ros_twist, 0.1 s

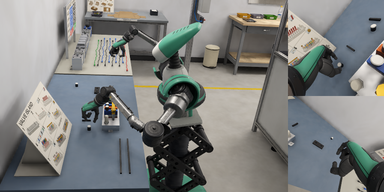R 380 -418 224, 0 2 -100, 100 0 0, 16, tips 17 25 106, 17 68 108, 7 44 74, -10 40 66, -21 39 59. L 528 162 60, 0 0 -100, -94 33 0, 18, tips 16 -24 124, 15 -70 125, 6 -43 74, -10 -40 66, -21 -39 59. Base. Camera 421 1564 897, -11 -89 -44, -99 9 7

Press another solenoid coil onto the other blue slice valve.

right_twist: {linear: {x: 0.000, y: 0.000, z: 0.000}, angular: {x: 0.00, y: 0.00, z: 0.00}}
right_gripper: {position: 0.016}
right_thumb: {thumb_x: 0.000, thumb_y: 0.000, thumb_z: 0.000}
right_index: {index_x: 0.000, index_y: 0.000, index_z: 0.000}
right_middle: {middle_x: 0.000, middle_y: 0.000, middle_z: 0.000}
right_ring: {ring_x: 0.000, ring_y: 0.000, ring_z: 0.000}
right_little: {little_x: 0.000, little_y: 0.000, little_z: 0.000}
left_twist: {linear: {x: 0.016, y: 0.022, z: -0.022}, angular: {x: 0.00, y: 0.00, z: 0.00}}
left_gripper: {position: 0.018}
left_thumb: {thumb_x: 0.000, thumb_y: 0.000, thumb_z: 0.000}
left_index: {index_x: 0.000, index_y: 0.000, index_z: 0.000}
left_middle: {middle_x: 0.000, middle_y: 0.000, middle_z: 0.000}
left_ring: {ring_x: 0.000, ring_y: 0.000, ring_z: 0.000}
left_little: {little_x: 0.000, little_y: 0.000, little_z: 0.000}
cmd_vel: {linear: {x: 0.000, y: 0.000}, angular: {z: 0.00}}
